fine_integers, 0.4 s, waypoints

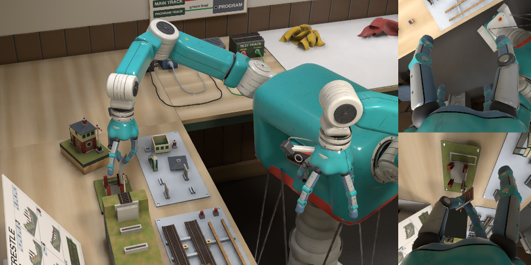R 546 -264 931, 10 7 -99, -54 84 0, 0, tips 0 -7 122, 76 0 122, 0 5 123, -75 0 122. L 412 325 1133, 0 0 -100, 0 -100 0, 126, tips 0 73 123, 73 0 123, 0 -73 123, -73 0 123. Base. Camera 1197 927 1919, -51 -66 -56, -80 60 1
54582,-26447,93108,-8563,28976,569,0,0,-658,12240,7644,0,12162,0,468,12264,-7469,0,12163,41164,32480,113271,31382,17,-2,12610,0,7271,12312,7279,0,12308,0,-7279,12308,-7279,0,12309,0,0,0

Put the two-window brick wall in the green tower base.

58612,-29022,91605,-16299,25555,1149,0,0,289,11664,7608,0,12178,0,-997,11292,-7549,0,12170,41187,32506,113215,31384,24,-21,12610,0,7273,12312,7281,0,12308,0,-7280,12308,-7280,0,12308,1,0,1
